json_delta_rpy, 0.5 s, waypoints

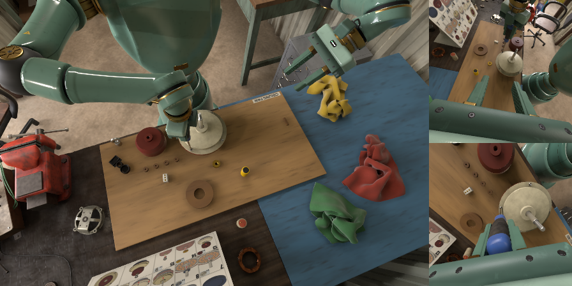R 482 -70 215, 0 0 -100, -89 46 0, 29. L 500 237 360, -1 -71 -70, -100 1 0, 45. Base. Camera 770 -78 801, -36 13 -93, 34 94 0

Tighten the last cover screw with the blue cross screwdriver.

{"right": {"position": {"x": -3.5, "y": 2.7, "z": -4.6}, "rotation": {"roll": 0.1, "pitch": -0.1, "yaw": -61.8}, "grip": 0.17}, "left": {"position": {"x": 1.0, "y": 0.5, "z": -0.5}, "rotation": {"roll": 0.0, "pitch": 0.1, "yaw": 0.0}}, "base": {"forward": 0.1, "left": 0.0, "turn_left": 0.0}}
